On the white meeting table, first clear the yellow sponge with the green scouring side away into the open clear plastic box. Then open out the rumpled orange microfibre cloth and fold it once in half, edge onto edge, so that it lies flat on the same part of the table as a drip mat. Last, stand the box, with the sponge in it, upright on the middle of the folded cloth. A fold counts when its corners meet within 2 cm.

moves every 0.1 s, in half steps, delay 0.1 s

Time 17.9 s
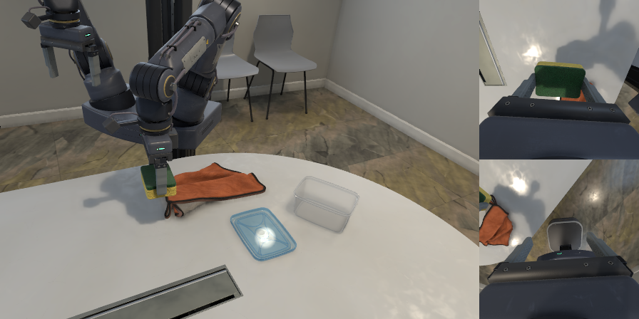C532 R409586459501600499404501527109e372530528 L471623413499600499460500592087e495542485

R569542479493476496500 L607498512501480498500
R581550476490472494465 L603498511500482500500e539498521
R584552475490468494500 L603498513500482500500e539500521
R588554474490468494500 L606498515500480500500
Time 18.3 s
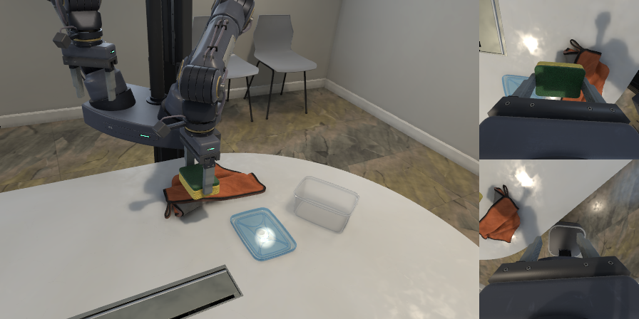C532 R426596453504600494400505507062e379534522 L494623415500600500447500585087e503541490

R588554472488468493500 L607496512499478498500
R586552472488468495500 L603496511499480498500
R586552474488468495500 L603498513500480500500
R586554474486470495500 L605498513500480500500
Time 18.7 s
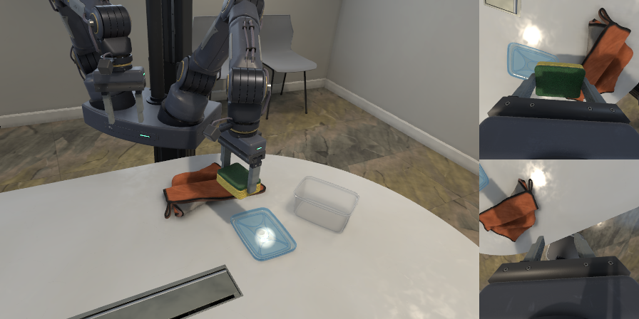C532 R445609447510599488402508483060e389541513 L517623418500600500435500576087e509542493

R584552475487470497500 L603498513500482500500
R586552474487468497500 L603498513499482498500
R588552472487468497500 L605498513499480498500
R584552473487470497500 L601496514500480500500
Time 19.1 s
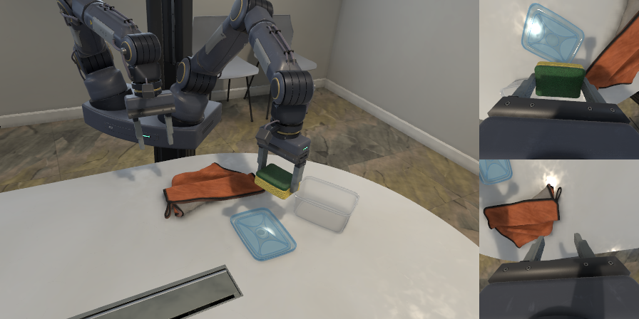C532 R464620440515597482409507460060e401552507 L540623420500600500424500566087e515546492

R584552475485470498500 L603496513500480500500
R582548475485472500500 L599496512499482498500
R575544478485474500500 L589498513499484498500
R555534483489480499500 L567498511500488500500
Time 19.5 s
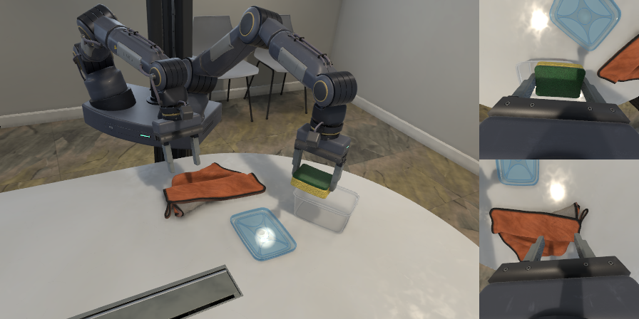C532 R482631435519595476419502441060e414566503 L561622422500600500416500555087e521553489

R533518491494488500500 L539498506500492500500
R514506496 L518496504
R504502501498498499500 L505496503499498498500
hold
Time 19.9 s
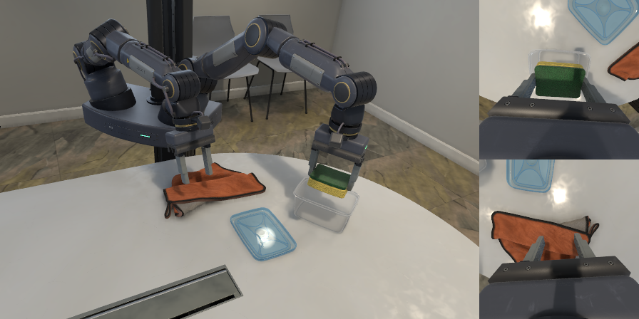C532 R487634433521594475423500436060e418570502 L567622423500600500414500551087e523557488

L499498502
hold
hold
hold
hold
